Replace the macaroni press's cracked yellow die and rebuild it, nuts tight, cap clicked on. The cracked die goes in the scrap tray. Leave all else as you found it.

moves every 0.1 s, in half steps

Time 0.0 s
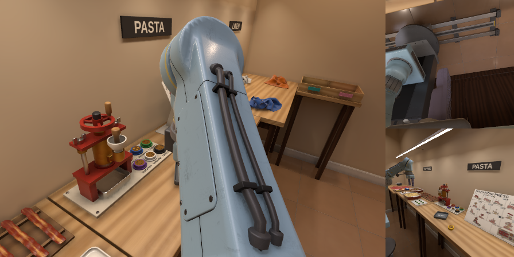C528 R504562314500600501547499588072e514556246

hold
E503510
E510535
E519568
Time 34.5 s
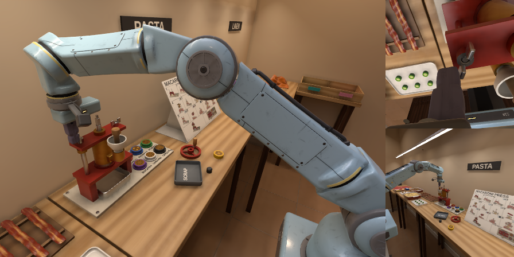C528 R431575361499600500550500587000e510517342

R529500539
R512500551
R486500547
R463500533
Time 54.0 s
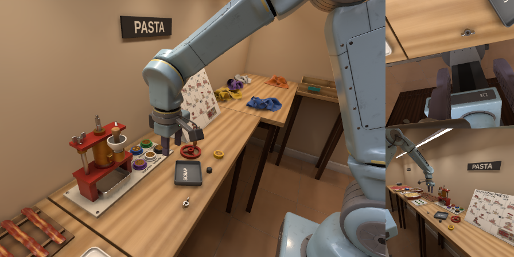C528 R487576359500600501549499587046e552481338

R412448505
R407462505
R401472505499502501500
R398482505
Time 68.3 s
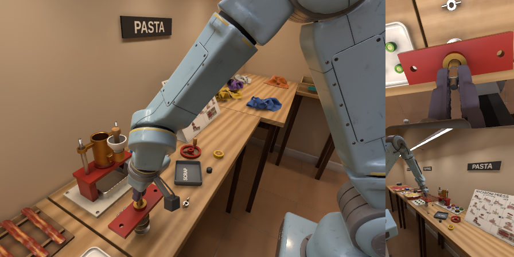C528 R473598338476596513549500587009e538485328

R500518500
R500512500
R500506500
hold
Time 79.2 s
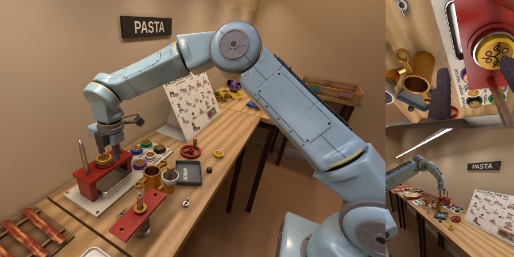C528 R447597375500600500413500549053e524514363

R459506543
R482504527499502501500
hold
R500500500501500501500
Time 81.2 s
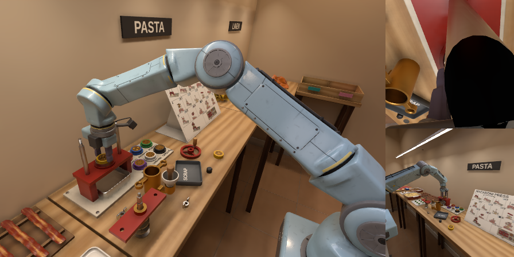C528 R442602378500600500413500550041e517523364

R500500500500500500490
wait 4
R500480500
R504458498
R518444493500502500500
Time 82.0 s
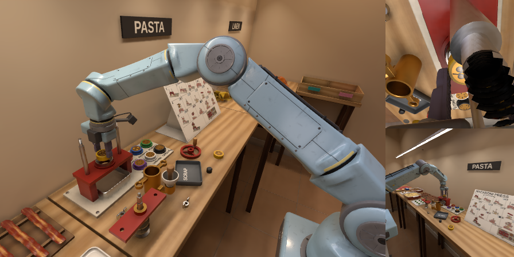C528 R442597378500600500413500550041e518521363

R539444491500504500500
R568454496500506500500e562432507
R593466503500506500500e580428512
R605482512500506500500e582434512
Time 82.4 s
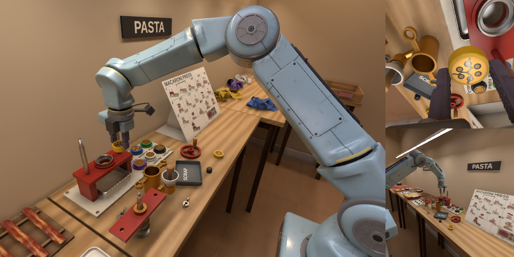C528 R458588378499600500416499554041e531507364

R605494517500506500500
R605502526500506500500
R604510530499506499500
R601516533499506499500
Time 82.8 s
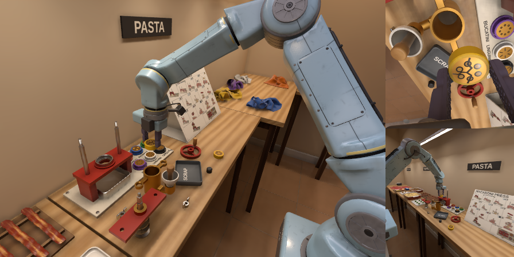C528 R481589383500600500418500558041e548496366

R600522537500506500500
R596528542500506500500
R589536543501506499500
R583548546501508499500
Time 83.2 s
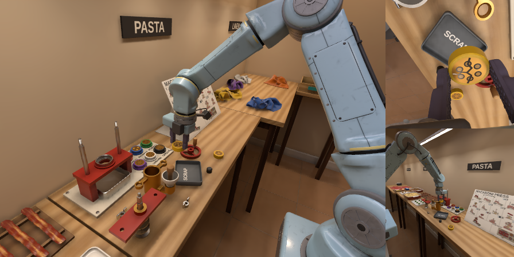C528 R502596392500600500421500562041e559493368

R576558548500508500500
R556570545499506501500
R538578539500504500500
R519570524500504500500
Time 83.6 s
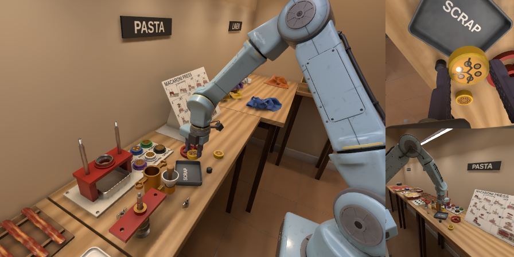C528 R513612401500600500424500565041e563498377

R504552510500504500500
R500528503
R499508501
hold
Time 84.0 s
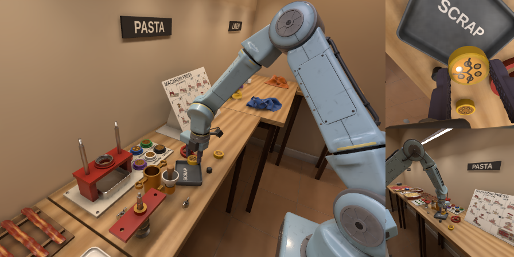C528 R513617402500600500425500566041e560502380

hold
R500500500
R499500499
R491508489
R483518478
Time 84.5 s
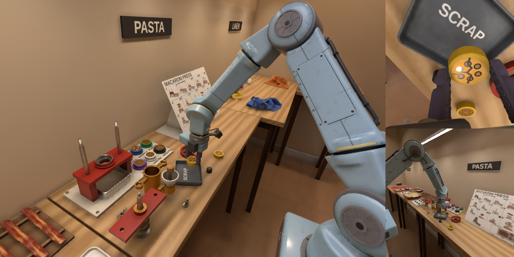C528 R512618400500600500425500566041e559503380

R480526472
R482530475
R490530485
R497526494
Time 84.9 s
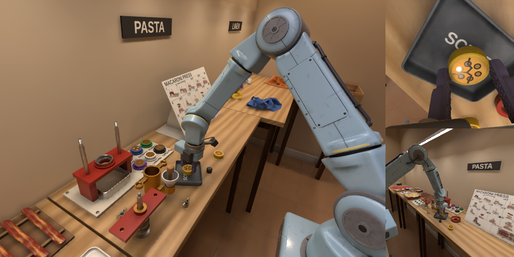C528 R509625396500600500425500566041e553506380

R500522500
R500516500
R499508499
R500504500
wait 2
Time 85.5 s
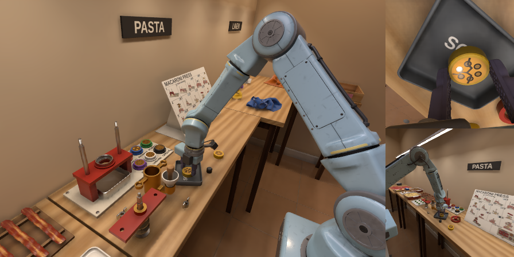C528 R509627396500600500425500566041e551508381

R501506499500500500512
hold
R503506497
R504496496
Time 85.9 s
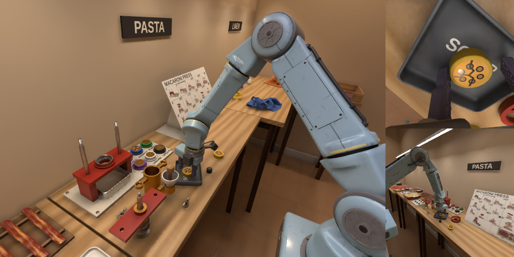C528 R509628396500600500425500566054e551508381

R503480497
R503464500
R503458503
R509462508
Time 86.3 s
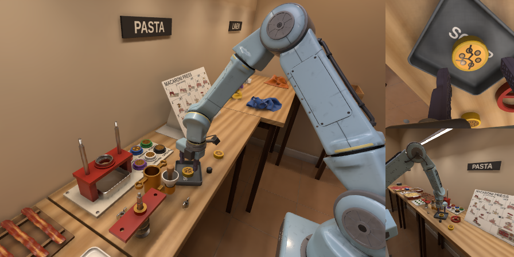C528 R510620396500600500425500566054e555504379

R526480528
R544496547
R561508564e552510533
R568510571e559514537
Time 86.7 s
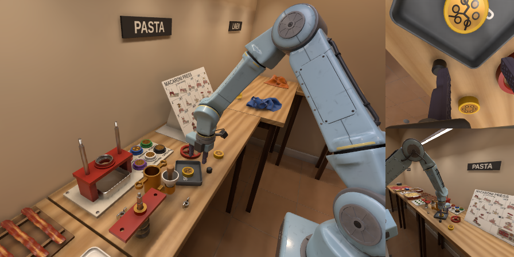C528 R520620407500600500425500566054e563503382

R572512575e559516534
R571512573e557520533
R570514572
R568512571
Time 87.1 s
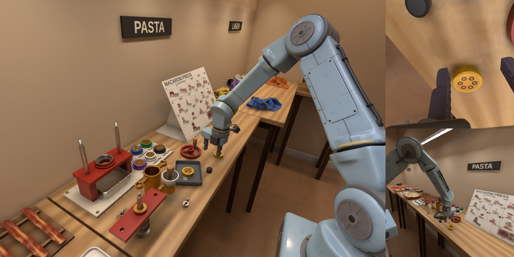C528 R536622422500600500425500566054e576507389

R559512562
R545508548
R523504525
R507500507
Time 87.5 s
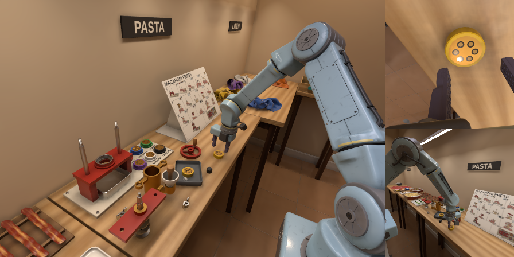C528 R544624431500600500425500566054e583511393

R500500500
hold
R499502499
R494508486
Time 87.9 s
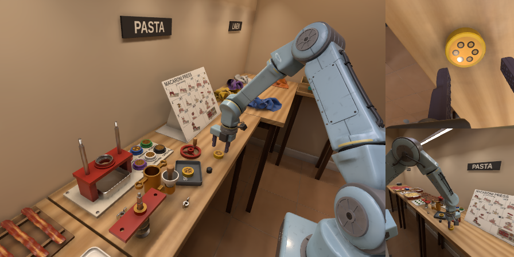C528 R544624430500600500425500566054e583511393

R490514476
R490518482
R496520493
R497514503
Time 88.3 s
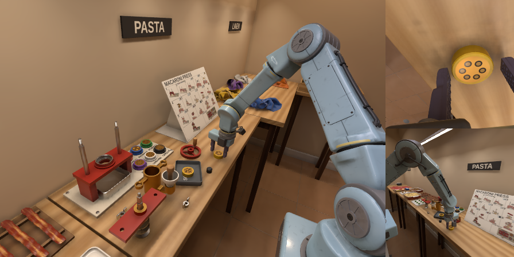C528 R542628427500600500425500566054e580512394

R494506506
hold
hold
R499500501500500500460
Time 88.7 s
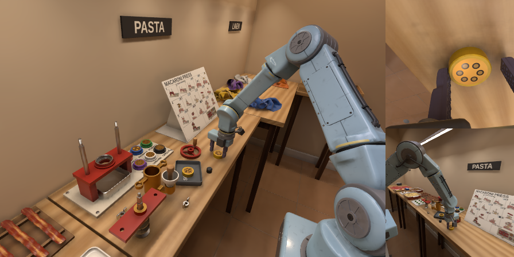C528 R542628428500600500425500566054e580513394

R499500501500500500460
R500500500500500500460
R500500500500500500460
R500498500500500500490
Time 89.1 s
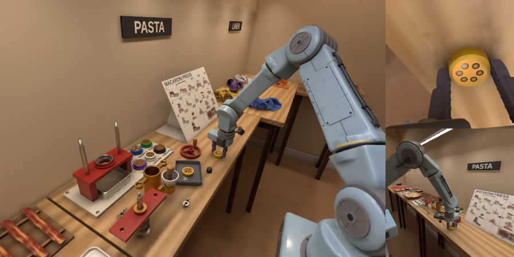C528 R541628428500600500425500566042e580513394

R500498500500500500490
R500500500500500500490
R500500500
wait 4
R501478499
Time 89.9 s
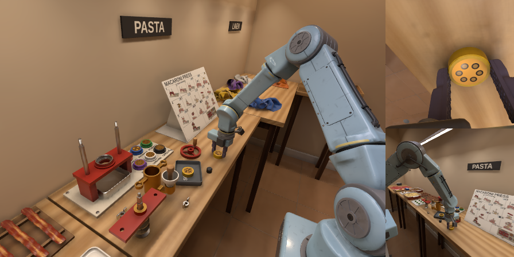C528 R541628428500600500425500566041e580513394

R498456496
R493434485501498501500
R481422471500496500500
R461422457500496500500
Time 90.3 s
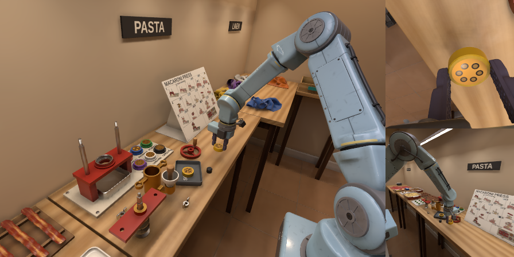C528 R540615425500600500424500565041e581504387

R444434449500494500500
R432444446
R424450444500496500500
R418458444500494500500
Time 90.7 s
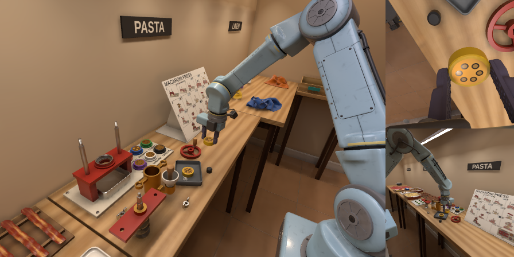C528 R525602413500600501422499562041e575496378

R415462447
R415466450500496500500
R410470450500494500500
R410474453e453506488
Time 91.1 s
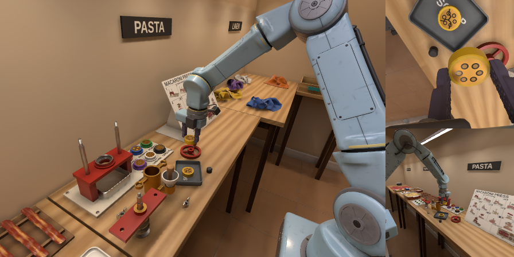C528 R506595402500600500419500559041e565494373

R410476453500496500500
R408478454500496500500
R404480453500494500500
R406484457
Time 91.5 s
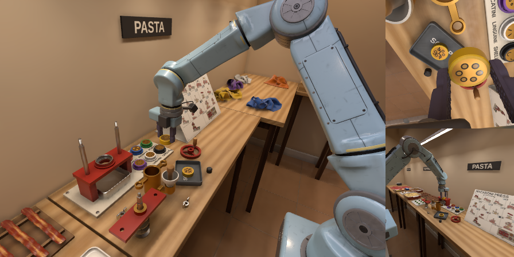C528 R486590392500600500417500556041e553497370

R406486460499496501500
R403490460499496501500
R400494460501494501500
R399498464
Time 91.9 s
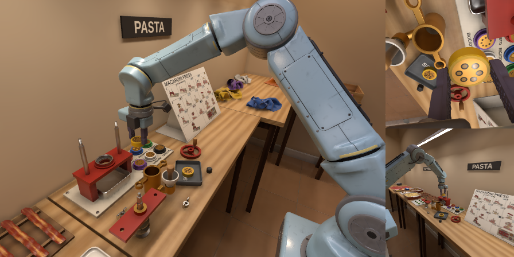C528 R465588383500600500416500553041e538504367

R400504471500496500500
R409518479500496500500
R420530488500496500500
R449540496
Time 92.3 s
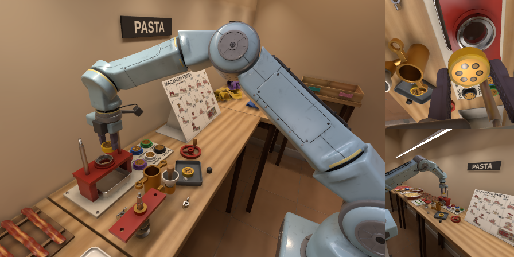C528 R445591378501600500414500551041e522516363

R473542502500498503500
R492526503
R499508501
hold
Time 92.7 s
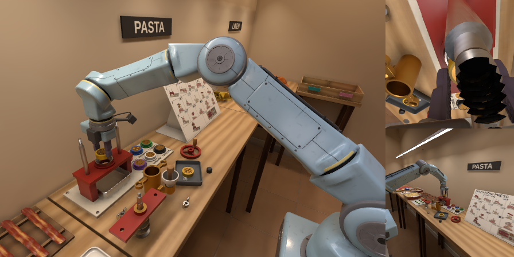C528 R442597378499600500414499550041e518521363

hold
hold
R501502501
R501506501
R501510501
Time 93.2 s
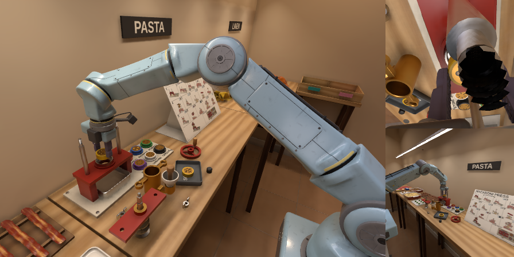C528 R442598378499600500414499550041e519521363

R500512500
R500510500
R500510500
R501510499
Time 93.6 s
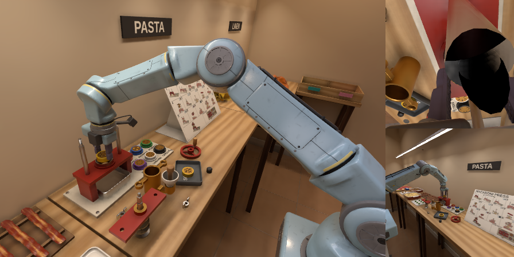C528 R442600378499600500413499550041e518522364

R500510500
R500510500
R500510500
hold
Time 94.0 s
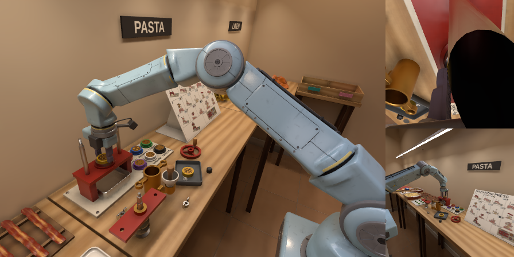C528 R442603378499600500414499550041e518523364

hold
R501502501500500500512
R503502500
R504502498
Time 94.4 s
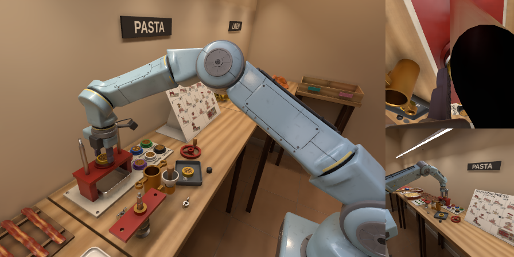C528 R442603378499600500414499550051e518523364

R504496496
R503480497
R503462500
R507438501e515472495
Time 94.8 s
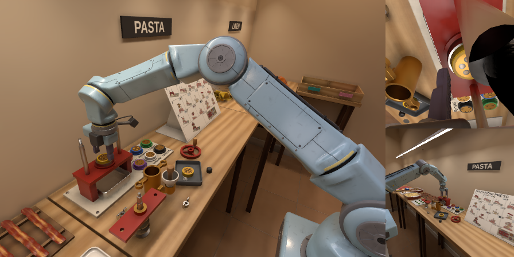C528 R443599378499600500414499550054e519521364

R514426502e525464497
R530434504501498499500
R548454505
R570478508
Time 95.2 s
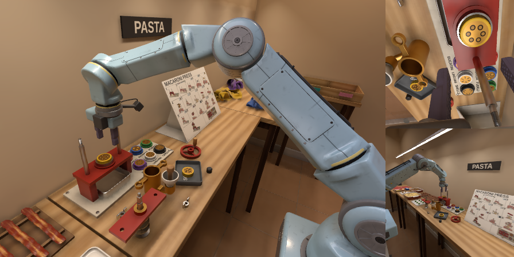C528 R449586379500600501413499550054e526511363

R588496512
R595512511
R595524511
R592534511
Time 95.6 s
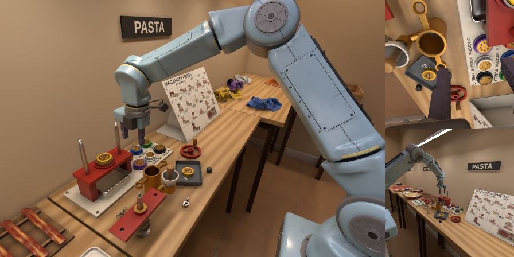C528 R469587381500600501413499550054e541501366

R589538511499500499512
R574534510
R554526507
R530516504
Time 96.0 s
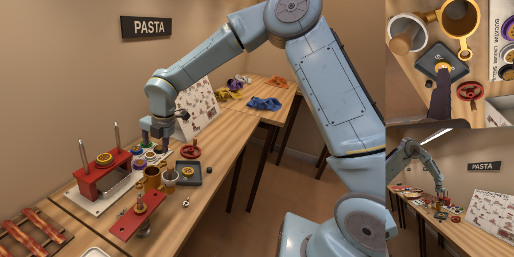C528 R485595383500600500413500550066e550496367

R510506501
hold
hold
hold
hold
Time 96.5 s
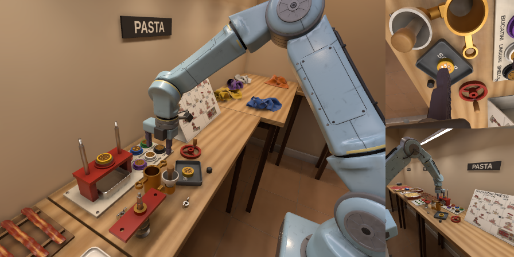C528 R486595383500600500413500550066e551496368

R491510486500498500500
R484524473
R478542462
R478554462
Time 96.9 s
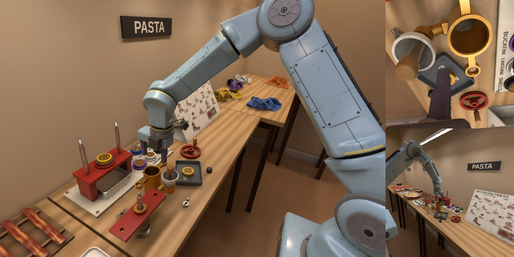C528 R483602377500600500413500549066e547498367

R484556473501498501500e468528511
R493552487e478528515
R499540499e483522512
R499526501e489514506
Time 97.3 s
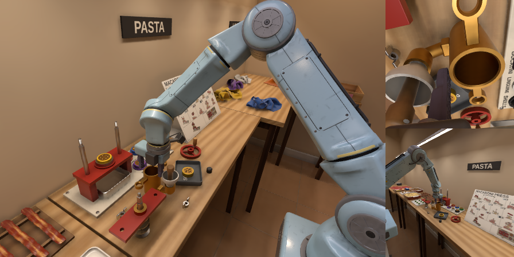C528 R481612375500600501412500548066e541504369

R497512500e493508504
R496504502e496504502
Re497502500
hold
R499500501
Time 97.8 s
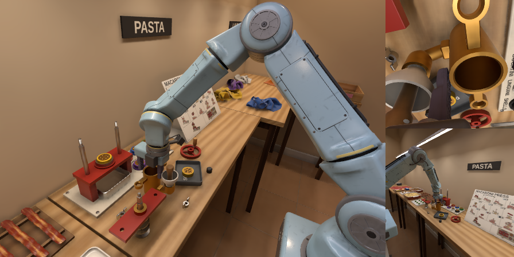C528 R481613375500600501413500548066e540505370

R499500501499500501460
R499500501499500501460
R499500501500500500460
R499500501500500500490
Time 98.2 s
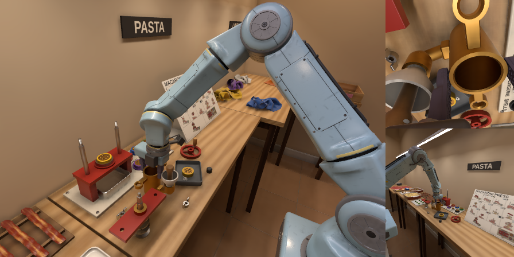C528 R481613375500600500413500548056e540505370

R499500501500500500490
R499500501500500500490
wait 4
R499484501
R500466500
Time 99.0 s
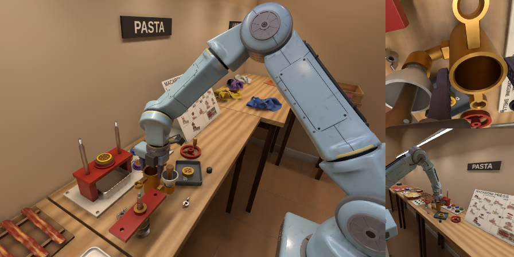C528 R481612375500600500413500548056e541505370

R500444500
R500426500
R500418500
R501418499
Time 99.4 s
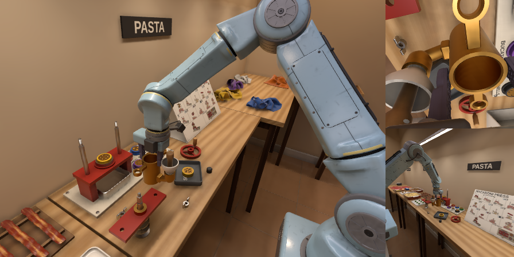C528 R481599375500600500412500548056e546498367

R500418500
R500420500
R500430500
R497440500
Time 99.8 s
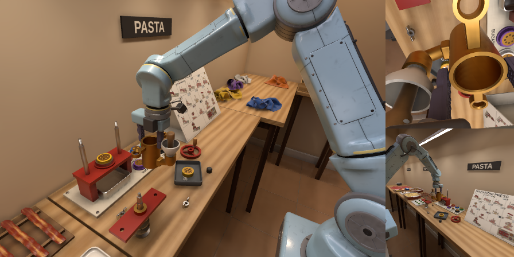C528 R481583375500600500412500548056e551492362

R487454502
R473464502
R453474503
R438478504500502500500
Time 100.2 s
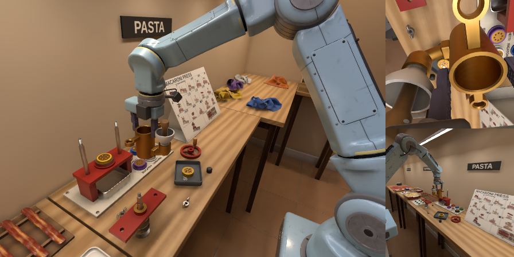C528 R475575375500600500412500548056e549492360

R428482503
R425486503
R424488505
R424490505501500501500
